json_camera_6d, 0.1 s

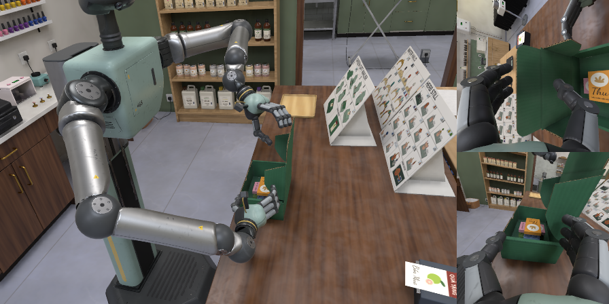R 89 140 1096, 25 -45 86, 93 -14 -34, 95, tips 0 -57 145, 23 56 147, 0 56 147, -23 55 147. L 150 -64 1105, 57 76 -32, -46 61 64, 70, tips 0 45 145, 23 -43 146, 0 -43 146, -23 -43 146. Base. Camera 819, -8 -85 -53
{"right": {"position": [0.089, 0.140, 1.096], "rotation": [-0.271, -0.883, -0.385, 0.930, -0.137, -0.340], "gripper": 0.095, "thumb": [0.000, -0.057, 0.145], "index": [0.023, 0.056, 0.147], "middle": [0.000, 0.056, 0.147], "ring": [-0.023, 0.055, 0.147]}, "left": {"position": [0.150, -0.064, 1.105], "rotation": [-0.681, 0.216, -0.700, -0.464, 0.612, 0.640], "gripper": 0.070, "thumb": [0.000, 0.045, 0.145], "index": [0.023, -0.043, 0.146], "middle": [0.000, -0.043, 0.146], "ring": [-0.023, -0.043, 0.146]}, "base": [0.000, 0.000, 0.000]}

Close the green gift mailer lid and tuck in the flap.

{"right": {"position": [0.091, 0.141, 1.098], "rotation": [-0.260, -0.876, -0.407, 0.928, -0.110, -0.356], "gripper": 0.095, "thumb": [0.000, -0.057, 0.146], "index": [0.023, 0.056, 0.147], "middle": [0.000, 0.056, 0.147], "ring": [-0.023, 0.056, 0.147]}, "left": {"position": [0.153, -0.065, 1.100], "rotation": [-0.665, 0.210, -0.717, -0.464, 0.636, 0.617], "gripper": 0.070, "thumb": [0.000, 0.045, 0.145], "index": [0.023, -0.043, 0.146], "middle": [0.000, -0.043, 0.146], "ring": [-0.023, -0.043, 0.146]}, "base": [0.000, 0.000, 0.000]}
